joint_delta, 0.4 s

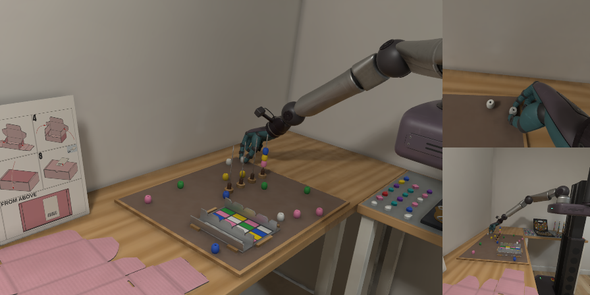R joints 39 100 47 50 -68 9 35, 738 -140 29, 13 35 -93, 94 -34 0, 7, tips 16 32 125, 16 63 126, 6 44 74, -10 40 66, -21 39 60. Torso joints 882. Base. Camera -160 971 593, 63 -69 -35, -71 -69 9

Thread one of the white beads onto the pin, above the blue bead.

R499474476524502491528493t501516495i502484495m500500497r500500497l501500497 B500500500
